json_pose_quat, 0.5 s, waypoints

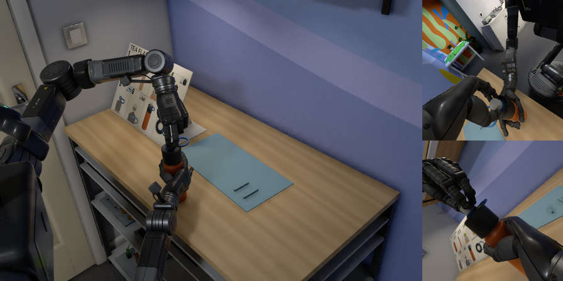R 414 334 115, -17 99 2, 98 16 13, 26, tips 25 39 123, 20 100 125, 3 59 122, -15 65 123, -31 111 98. L 428 298 221, -1 0 -100, -1 100 0, 22, tips 14 -27 124, 24 -64 126, 6 -64 125, -10 -42 56, -22 -42 51. Base. Camera 277 -698 900, 22 79 -57, 95 -31 -6
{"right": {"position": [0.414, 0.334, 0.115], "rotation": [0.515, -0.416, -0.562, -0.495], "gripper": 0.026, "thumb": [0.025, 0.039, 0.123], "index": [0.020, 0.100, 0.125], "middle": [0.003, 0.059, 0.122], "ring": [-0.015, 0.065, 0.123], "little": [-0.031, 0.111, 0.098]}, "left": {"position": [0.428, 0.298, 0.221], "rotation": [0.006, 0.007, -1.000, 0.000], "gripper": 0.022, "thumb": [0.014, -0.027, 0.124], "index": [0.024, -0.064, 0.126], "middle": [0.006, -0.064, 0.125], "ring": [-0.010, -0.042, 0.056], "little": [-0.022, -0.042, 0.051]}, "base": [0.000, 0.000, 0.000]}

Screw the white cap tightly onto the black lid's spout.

{"right": {"position": [0.414, 0.334, 0.116], "rotation": [0.517, -0.417, -0.561, -0.494], "gripper": 0.010, "thumb": [0.023, 0.069, 0.109], "index": [0.021, 0.097, 0.126], "middle": [0.004, 0.050, 0.119], "ring": [-0.013, 0.057, 0.121]}, "left": {"position": [0.428, 0.299, 0.222], "rotation": [0.007, 0.393, -0.920, -0.002], "gripper": 0.036, "thumb": [0.015, -0.021, 0.124], "index": [0.024, -0.072, 0.126], "middle": [0.006, -0.072, 0.125], "ring": [-0.010, -0.041, 0.062], "little": [-0.021, -0.039, 0.056]}}
